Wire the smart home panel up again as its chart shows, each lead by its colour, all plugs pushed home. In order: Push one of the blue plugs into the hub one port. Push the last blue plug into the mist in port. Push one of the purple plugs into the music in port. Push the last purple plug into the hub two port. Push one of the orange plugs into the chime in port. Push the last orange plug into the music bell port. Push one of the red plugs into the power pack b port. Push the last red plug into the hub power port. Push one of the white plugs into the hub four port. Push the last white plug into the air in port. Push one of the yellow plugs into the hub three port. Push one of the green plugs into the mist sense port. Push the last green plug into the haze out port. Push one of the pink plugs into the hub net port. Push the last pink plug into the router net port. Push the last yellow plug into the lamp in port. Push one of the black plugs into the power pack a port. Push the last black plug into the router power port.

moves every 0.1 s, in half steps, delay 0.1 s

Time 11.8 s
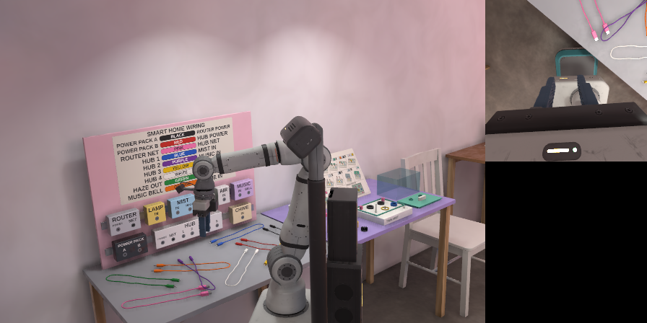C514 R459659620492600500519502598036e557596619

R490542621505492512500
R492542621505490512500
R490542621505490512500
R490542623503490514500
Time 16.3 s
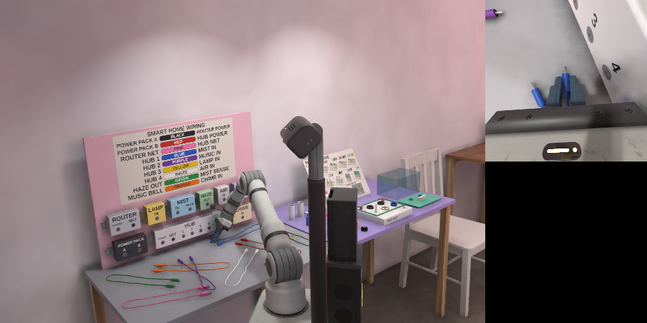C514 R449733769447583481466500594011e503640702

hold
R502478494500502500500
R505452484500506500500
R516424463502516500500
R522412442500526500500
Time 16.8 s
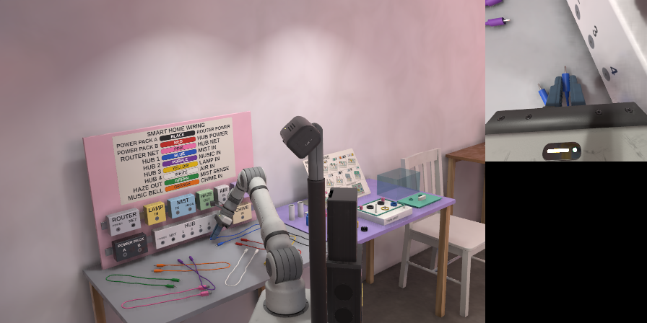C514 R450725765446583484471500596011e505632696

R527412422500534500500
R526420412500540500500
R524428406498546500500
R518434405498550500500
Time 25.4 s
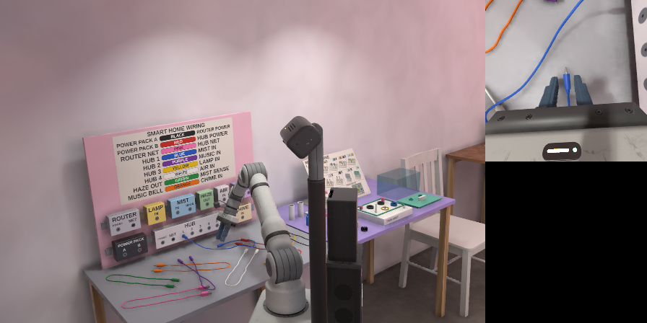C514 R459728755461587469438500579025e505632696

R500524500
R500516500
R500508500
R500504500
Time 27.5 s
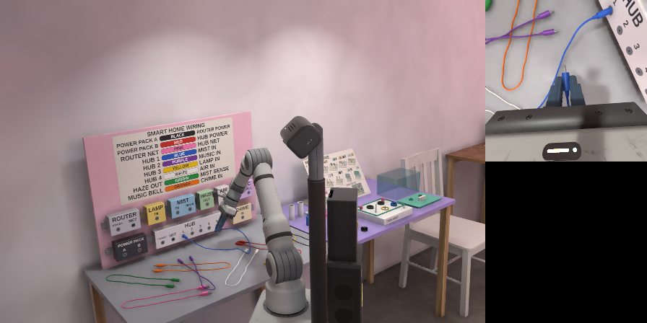C514 R457705741451587491481500598011e511607670

R474434442498560500500
R469440448498560500500
R461448454500558500500
R456456463500556500500
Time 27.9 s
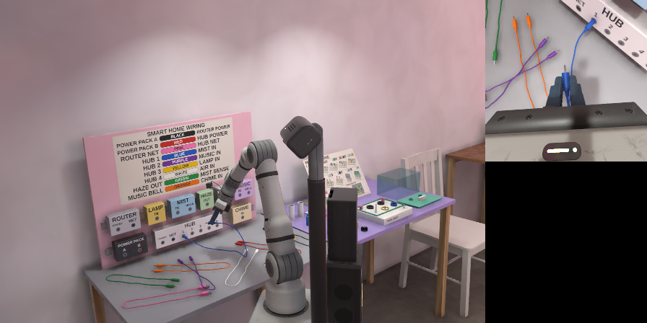C514 R451692730451587512524500597011e514597649

R450466477500552500500
R447474491500546500500
R444482506500542500500
R441490516500542502500
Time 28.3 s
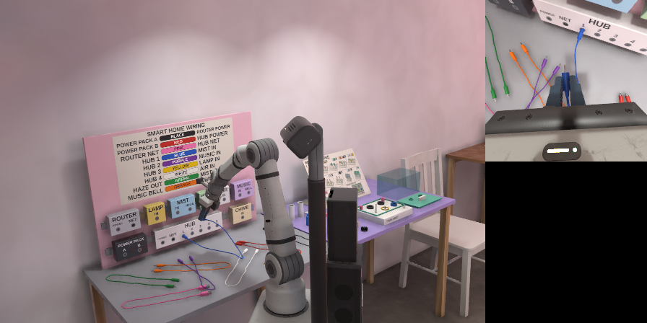C514 R440686727459587528555499583011e512596642

R438498530500540502500
R435502542500540500500
R430508561498536500500
R430512569500530502500
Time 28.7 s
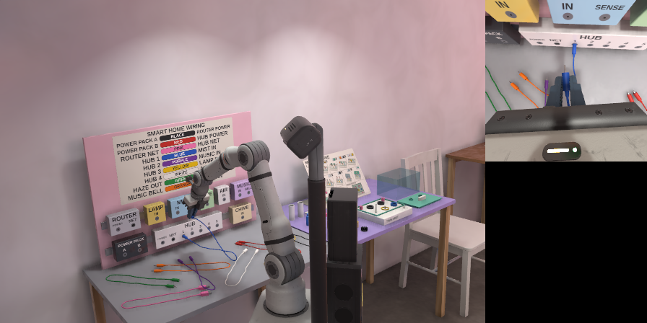C514 R426686736468587538576500565011e502600649

R446512560500518502500
R466508540
R485504521
hold
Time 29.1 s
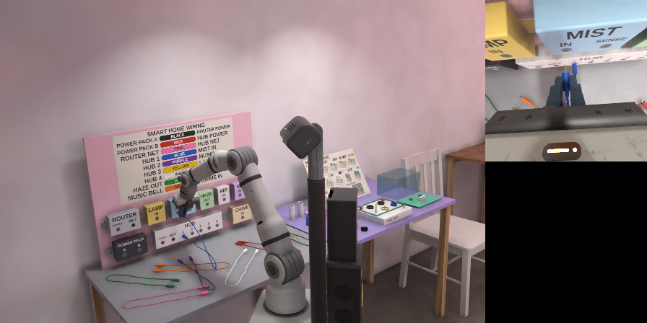C514 R418688745470587540581500559011e494605657

hold
hold
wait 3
R499500508
R495500516502502500500
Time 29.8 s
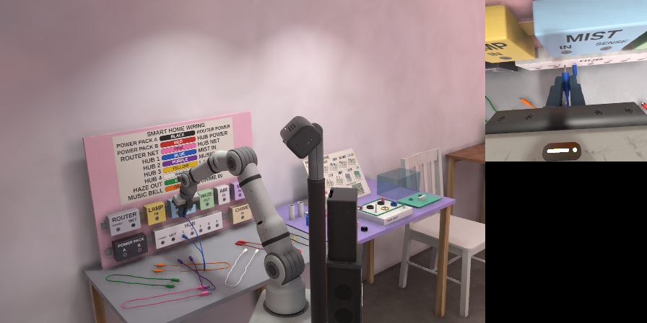C514 R418689746470587540581500559011e494606657

R491500521
R491500517
R493500514
R493500512
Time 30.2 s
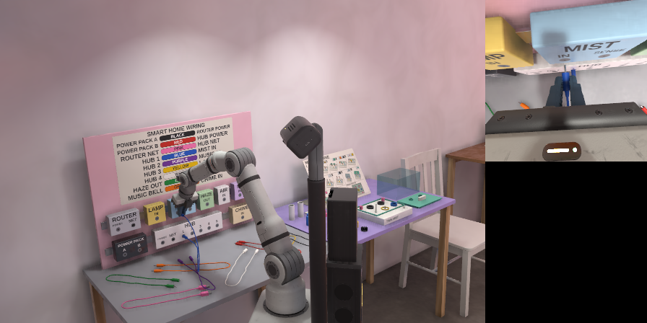C514 R417689749471586541581500558011e492608660

R493498510
R493498508
R493500510
R491500513
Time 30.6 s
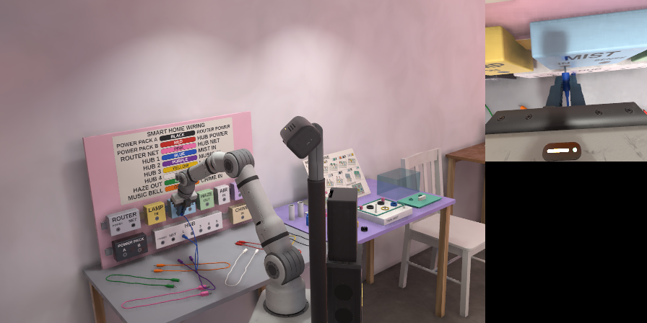C514 R415689751471586541581500558011e491609661

R491500515
R491498515
R489500517
R487500519
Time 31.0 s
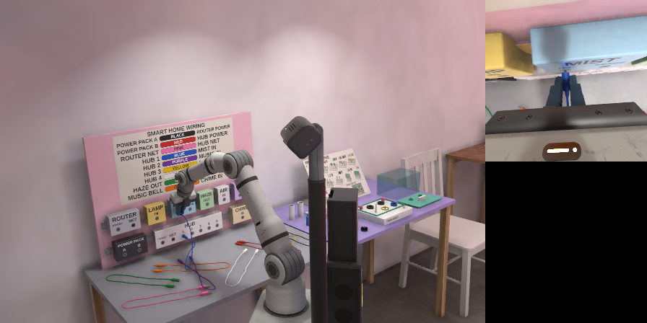C514 R414689753471587540581500558011e489610663

R491500515
hold
R496500506
R500500500
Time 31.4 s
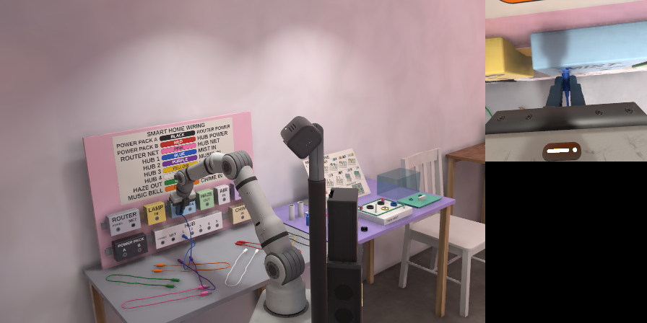C514 R414689753471587540581500558011e489611663

R502500498
hold
hold
R502498498500500500515
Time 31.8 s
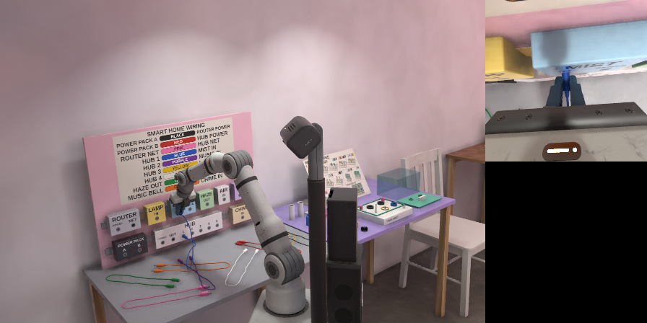C514 R414689753470586541581500558011e490610662

hold
hold
hold
hold
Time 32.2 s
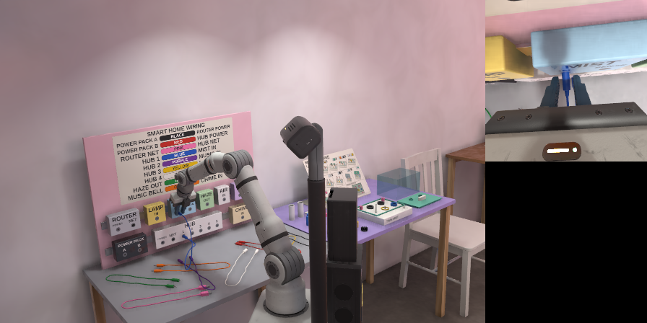C514 R414689753470586541581500558026e490610662

R500500500
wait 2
R507482488
R518462471
R530450438
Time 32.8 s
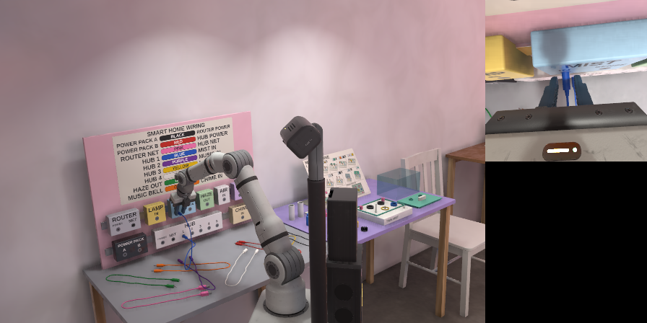C514 R415687752470586541581500558026e492607659

R536458411498500498500
R531492396494500496500
R521534394490500493500
R504576412487500491500
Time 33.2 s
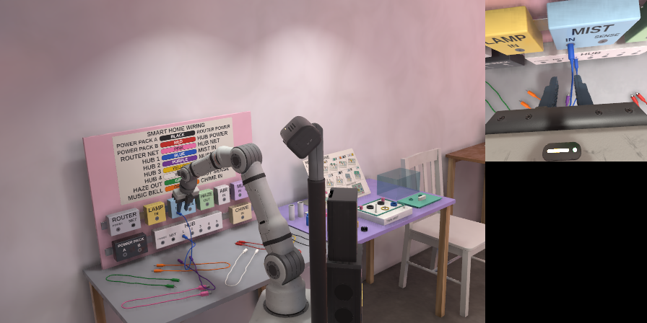C514 R421682733472587539581500558026e500600646

R492600430485500489500
R481616455485500489500
R476620473485500489500
R477618485487500491500
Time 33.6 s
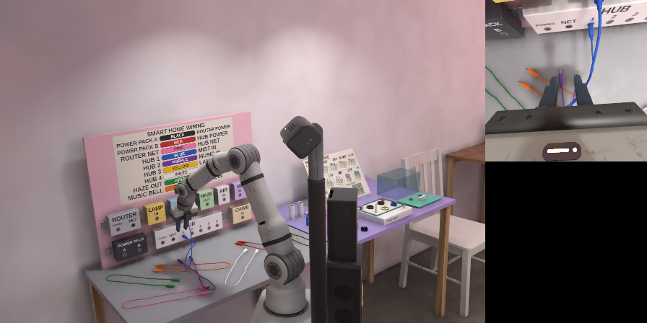C514 R419703720478593531581500558026e491604650

R480608495490498493500
R488582499494498496500
R494554498496500498500
R500526498
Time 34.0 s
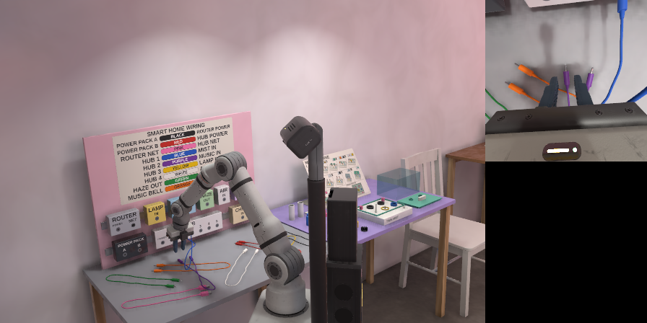C514 R415723719483595525581500559026e482611657

hold
hold
hold
hold
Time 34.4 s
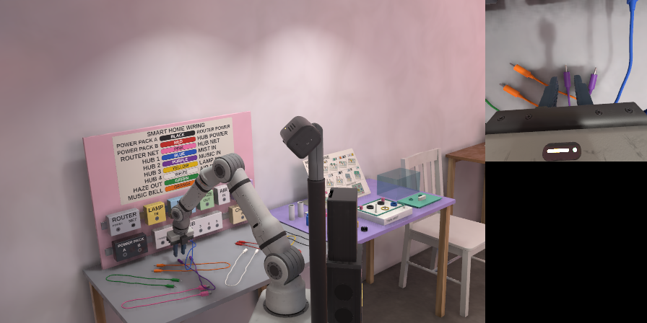C514 R415725719483595524581500559026e482612658

hold
R502510500
R502522500
R502530498
R502528498
R502524500
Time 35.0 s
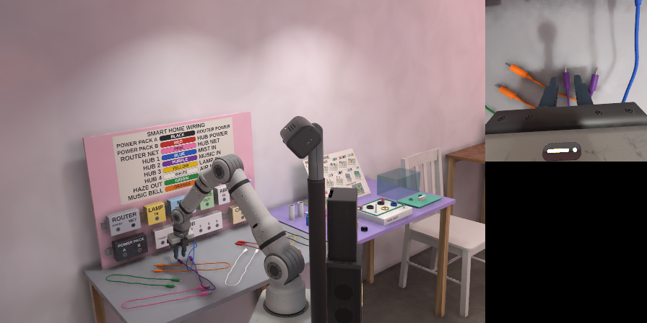C514 R416730719483596524581500558026e480613659

R500520500
R500514500
R500506500
R500502500
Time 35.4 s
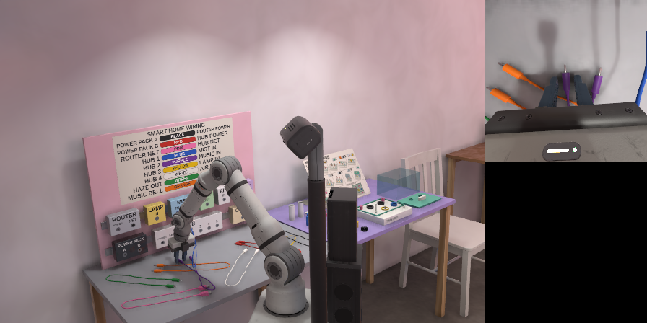C514 R416733719483596524581500558026e479615660

R500500500500500500474
hold
hold
hold
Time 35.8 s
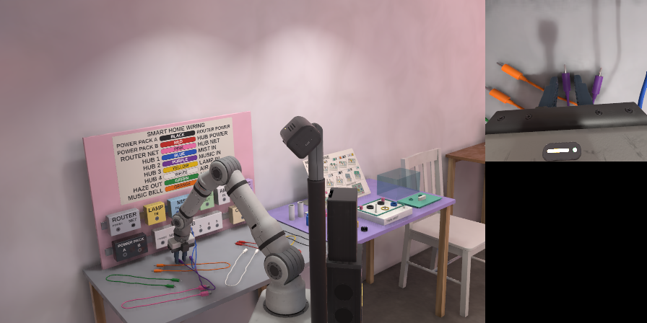C514 R416733719483596524581500558018e479615661

hold
hold
hold
hold
R505478492
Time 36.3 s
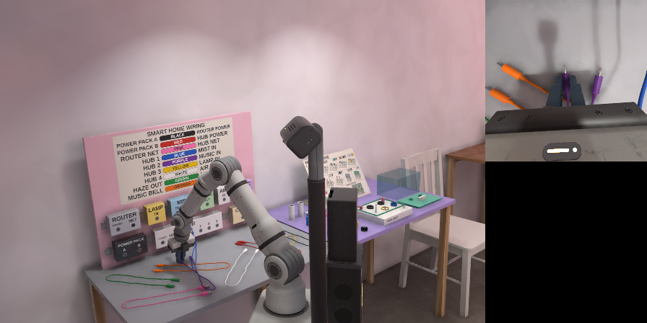C514 R416733719483595524581500558011e479615661

R513454479
R527432454
R544426433
R559426420
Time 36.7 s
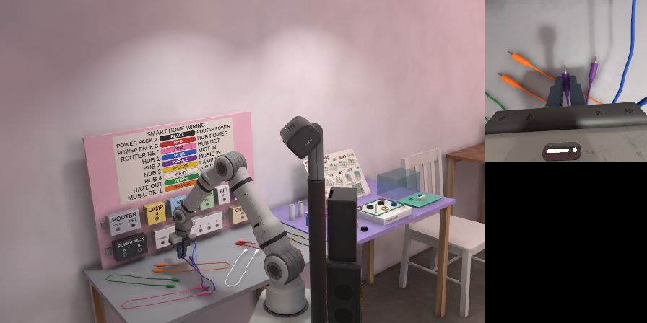C514 R421721710482595524581500559011e487606651

R569432419
R577438423
R586440428
R597442444
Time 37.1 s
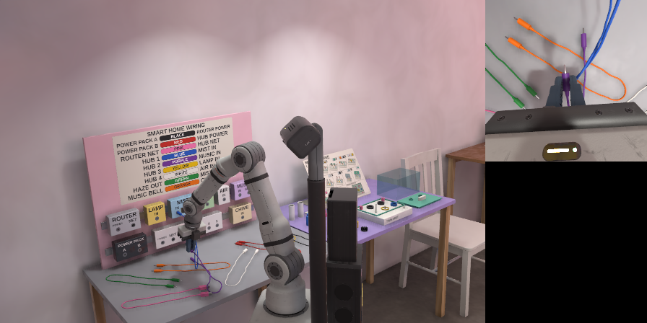C514 R436708694482595525581500559011e506596635

R604444459
R609446485
R611450509
R607456539
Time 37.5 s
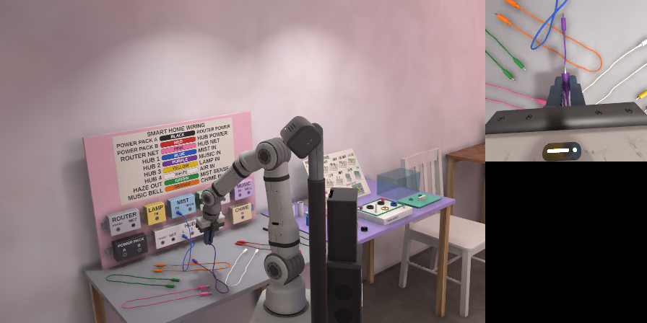C514 R458697690482595524581500559011e526592621

R600462564
R590468584
R580474595
R569480606
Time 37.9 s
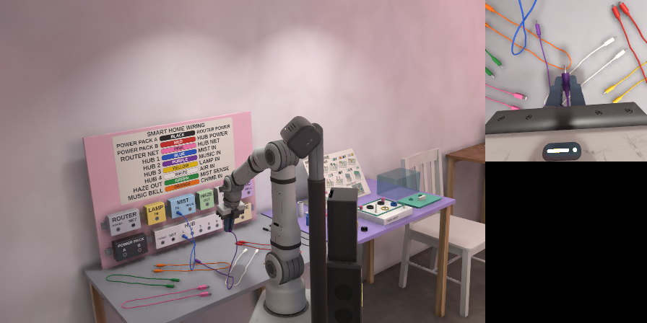C514 R477690705482595524581501559011e528592618

R561484614
R554488619
R548490621
R540492624
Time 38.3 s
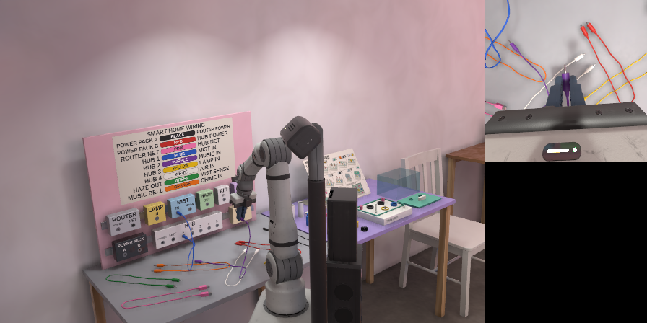C514 R489687728482596524581500559011e523593633

R534494626
R528498628
R522500629
R516500627
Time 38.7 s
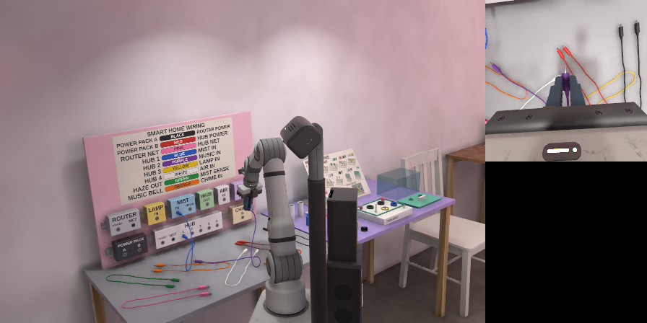C514 R495686754483596523581500559011e521599654

R510502628
R504504628
R496508627
R483510617
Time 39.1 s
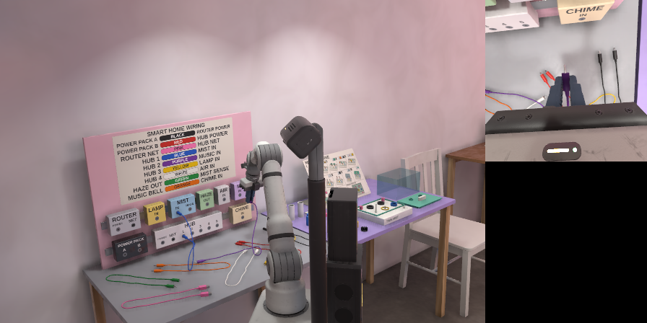C514 R496686780483596523581500559011e519611677

R477512604
R475510576
R479506545
R487502519
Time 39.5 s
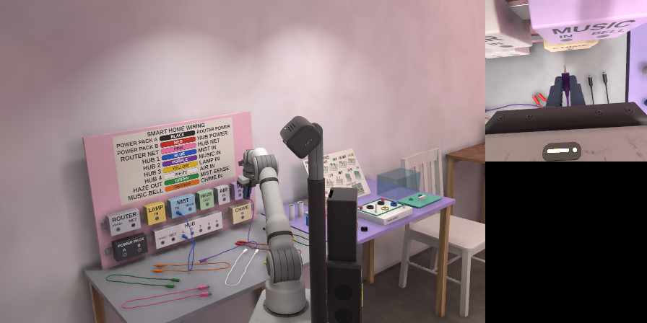C514 R492688797483596524581500559011e516623691

R496500506
hold
hold
R497502510
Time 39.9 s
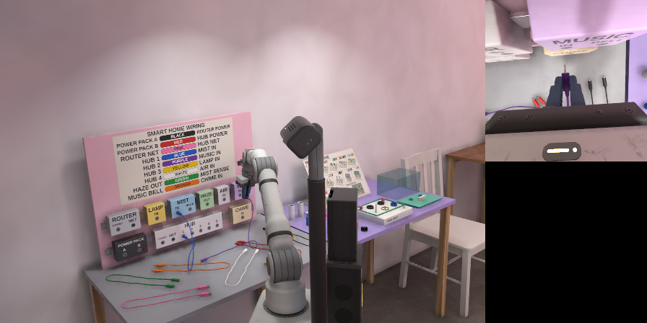C514 R491689798483595524581500559011e516624692

R495502520500500502500
R492504525
R491500521
R489500517
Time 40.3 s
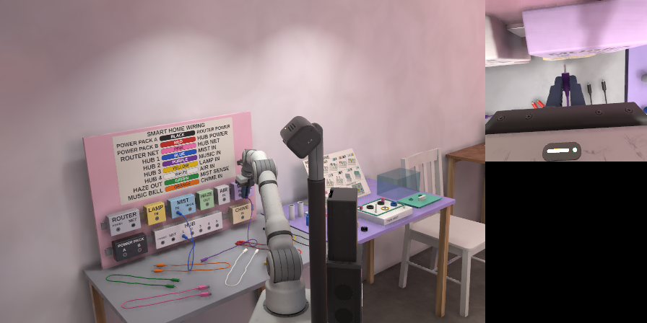C514 R490689802482595524581500559011e515629696

R491500513
R493500510
R493498510
R493500510
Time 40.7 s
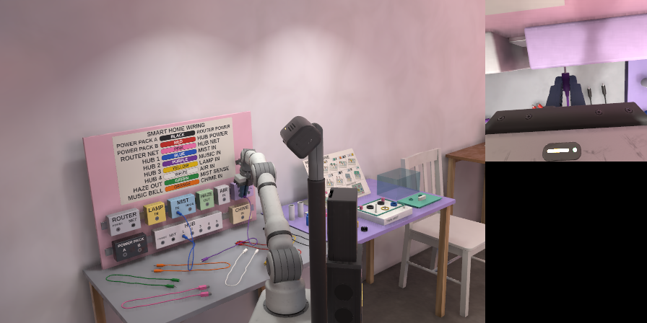C514 R488689804482595524581500559011e514632699

R493500512502500500500
R491500515
R491500515
R489500517
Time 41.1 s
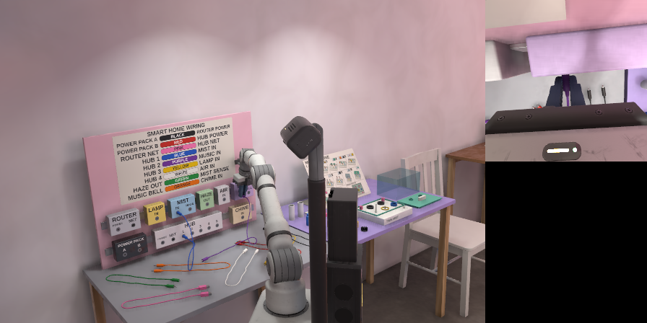C514 R487689806483596523581500559011e513635701

R489500517
R491500515
hold
R498500504
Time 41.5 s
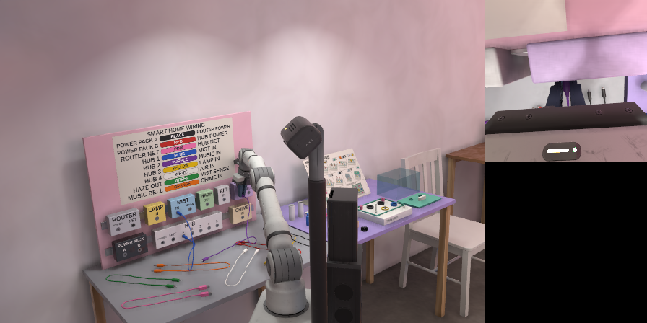C514 R486689807483596523581500559011e513638702

R502498498
R504498496
hold
hold
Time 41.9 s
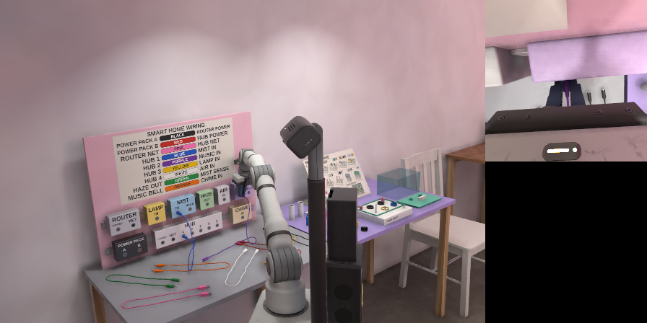C514 R486689807482595525581500559011e513635700

R504498496498500500515
hold
hold
hold
hold
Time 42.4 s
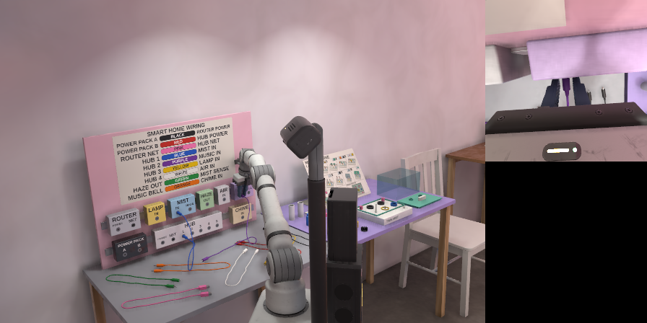C514 R487689806482595525581500559026e513635700

hold
hold
hold
R503480490500498500500
R504460474500494500500
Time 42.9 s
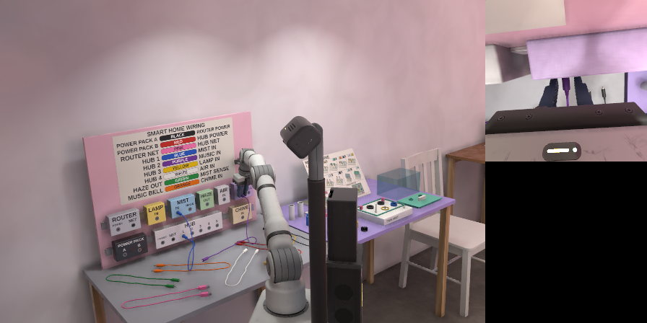C514 R487688806482595524581500559026e514634700

R500448442502480502500
R491454414504464504500
R481468393504454504500
R473486386504448504500
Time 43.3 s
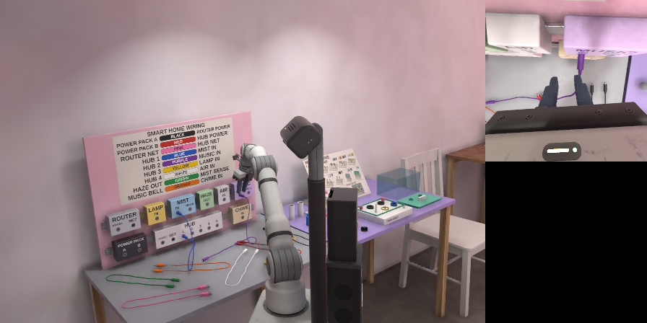C514 R485679790475594522566500575026e516618685

R465504386502442506500
R459516386502440506500
R455526391500440506500
R451532395501438508500
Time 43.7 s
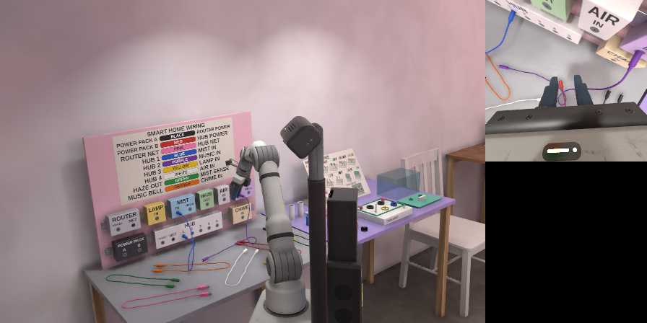C514 R477682766464593512530499596026e517607671

R450538401499438508500
R446542405499438508500
R444548409499440508500
R442554412499440508500
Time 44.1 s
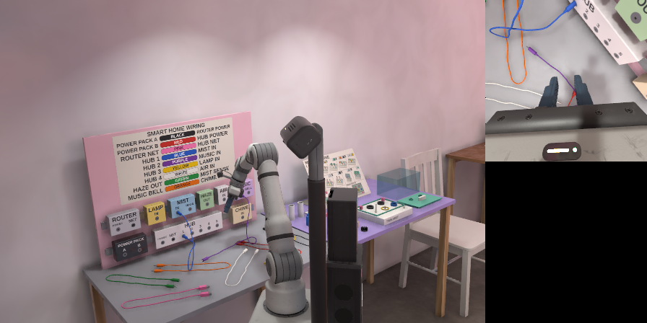C514 R466690746458590494486500599026e514604666

R440562416496440506500
R439568420496442506500
R439574428496444506500
R442578434496448506500
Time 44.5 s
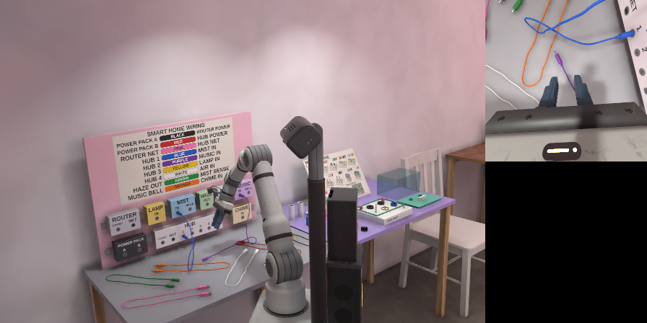C514 R453704730460588475447500584026e507607669

R447584447496456504500
R455584459496464504500
R472570476498478502500
R487550489
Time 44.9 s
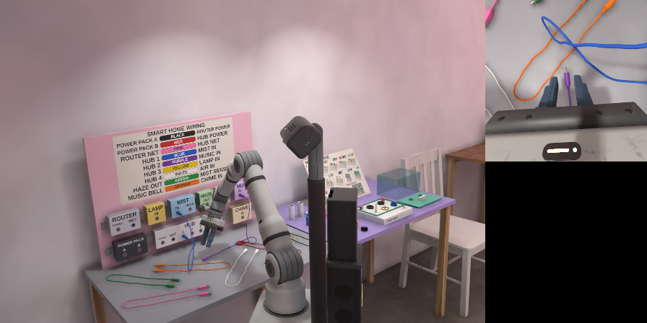C514 R444721721466587463426500568026e498615676

R496524496
hold
hold
hold
R502510502
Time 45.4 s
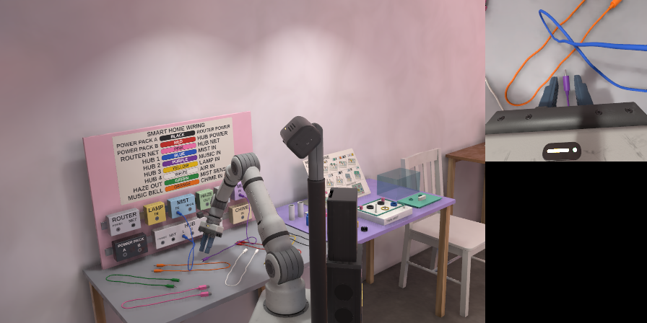C514 R443724720466587463426500567026e497616677

R504522504
R504530504498498500500
R502528502
R502524500
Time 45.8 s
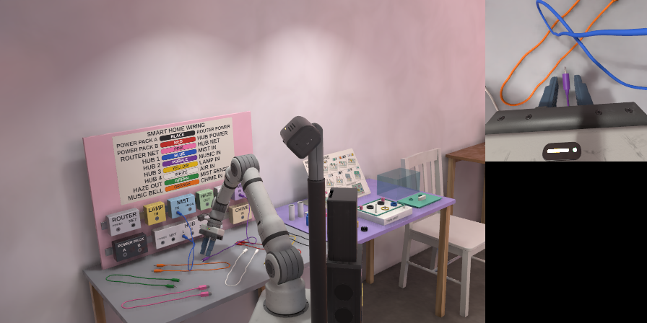C514 R444730721467586462426500567026e496619680

R502520500
R500512500
R500508500
hold
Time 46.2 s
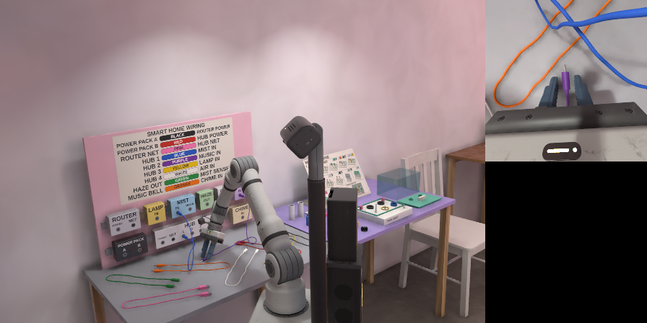C514 R444733721466586463426500567026e496620681

hold
R500500500500500500474
hold
hold
hold
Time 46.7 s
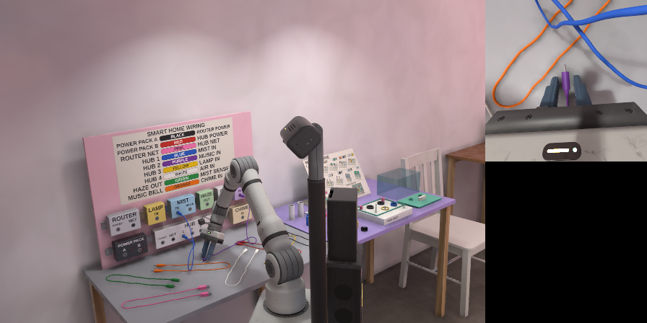C514 R444733721466586463426500567014e495620681

hold
hold
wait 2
R500476500
R500446500500504500500
